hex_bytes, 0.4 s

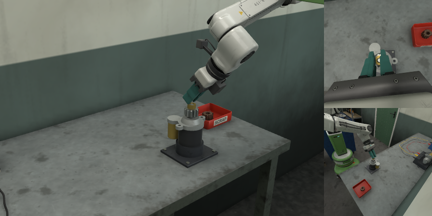R 91 422 1054, -47 78 42, 67 0 74, 16. Camera 606, 1 40 92, 100 -2 0

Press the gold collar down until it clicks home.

79D8038B5800800800D5C
